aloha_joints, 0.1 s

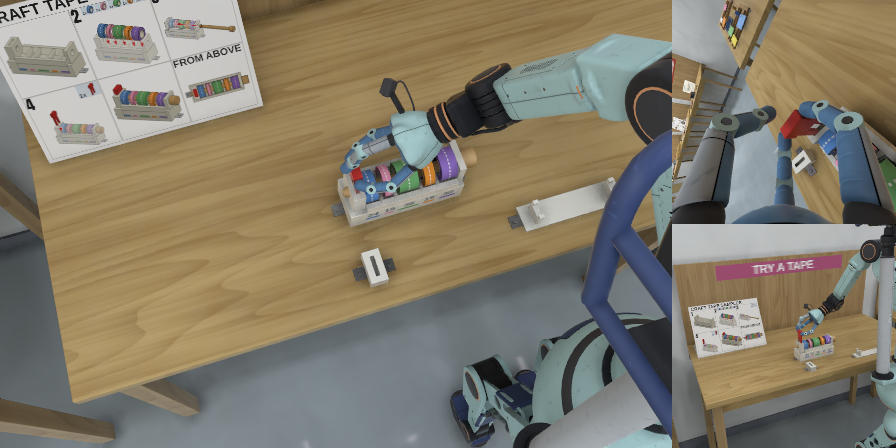R joints -17 27 117 87 52 32, 409 343 177, 2 85 -52, 5 -52 -85, 33, tips 0 -19 147, 25 14 148, -22 14 147. Torso joints 292. Base. Camera -21 514 1189, 32 -11 -94, -29 -96 1
[-0.299, 0.472, 2.035, 1.518, 0.912, 0.559, 0.23, 0.000, -0.019, 0.147, 0.025, 0.014, 0.148, -0.022, 0.014, 0.147, 0.292, 0.000, 0.000, 0.000]

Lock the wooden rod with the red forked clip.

[-0.298, 0.475, 2.035, 1.519, 0.915, 0.555, 0.13, 0.000, -0.019, 0.146, 0.013, 0.013, 0.145, -0.011, 0.012, 0.144, 0.292, 0.000, 0.000, 0.000]
